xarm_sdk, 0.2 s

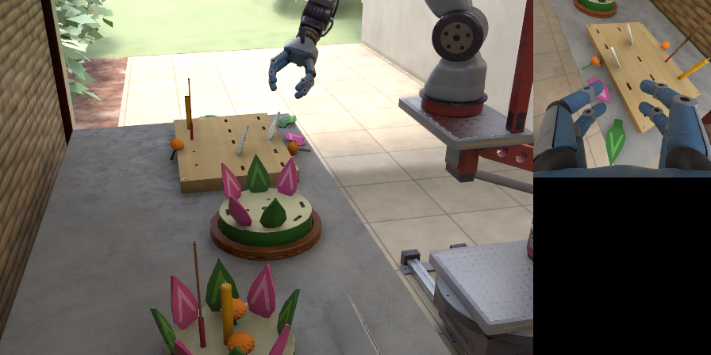R 728 -70 944, 49 62 -61, 87 -43 25, 50, tips 18 -33 147, 18 33 147, -18 33 147, -18 -33 146. Base. Camera 1040 1385 1379, -16 -89 -43, -98 18 -2
arm.set_servo_cartesian([727.9, -69.9, 944.1, 158.0, -48.6, 80.2])
arm.set_gripper_position(339)
arm.move_thumb(18.4, -33.1, 146.6)
arm.move_index(18.4, 33.3, 146.6)
arm.move_middle(-18.4, 33.2, 146.6)
arm.move_ring(-18.4, -32.8, 146.5)
base.move(0.0, 0.0, 0.0)

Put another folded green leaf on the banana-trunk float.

arm.set_servo_cartesian([713.7, -114.8, 919.4, 170.1, -52.8, 64.7])
arm.set_gripper_position(335)
arm.move_thumb(18.4, -32.6, 146.6)
arm.move_index(18.4, 33.0, 146.6)
arm.move_middle(-18.4, 33.3, 146.5)
arm.move_ring(-18.4, -32.9, 146.2)
base.move(0.0, 0.2, 0.0)
